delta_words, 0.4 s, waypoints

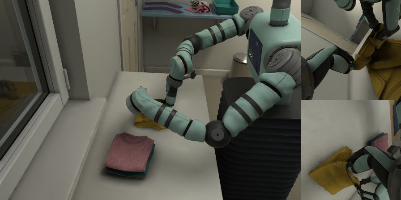R 69 647 890, -30 78 55, -11 54 -83, 0, tips 13 34 104, 18 47 105, 3 47 104. L -39 647 904, -15 88 45, -12 44 -89, 0, tips 13 -36 102, 18 -50 105, 3 -48 104. Base. Camera 1542, 1 58 82, 100 -1 0

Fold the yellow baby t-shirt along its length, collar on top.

R left 2 down 18 near 13 tipaway 4 close 1t501506498i500496498m501498499 L left 2 down 18 near 14 tipaway 3 tipright 1 close 1t501488495i499511496m500504498 B500500500
